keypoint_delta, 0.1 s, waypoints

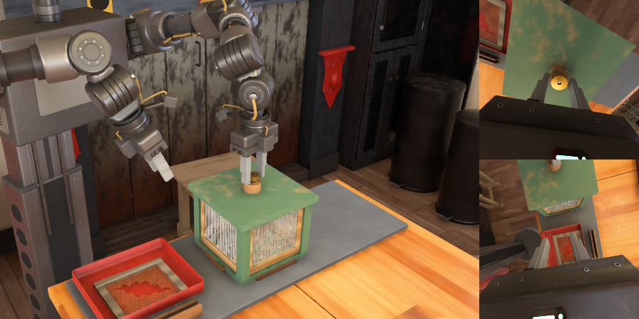R -150 519 949, 34 91 25, 59 0 -81, 40. L 44 591 1063, 0 100 0, 69 0 72, 38. Base. Camera 1714, 1 46 89, 100 -2 0

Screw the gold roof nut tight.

R500500500500500500500500501 L500500500474500472527500526 B500500500
